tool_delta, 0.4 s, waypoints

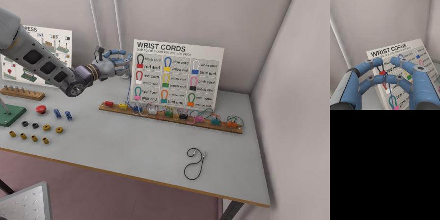R -150 371 723, 61 3 79, 78 11 -61, 15, tips 18 -11 141, 18 20 144, -18 8 130, -18 -8 131. Camera 622, 2 67 74, 100 -3 0

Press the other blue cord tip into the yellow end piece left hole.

R393505483490512494500t500500500i500500500m500474479r500526479
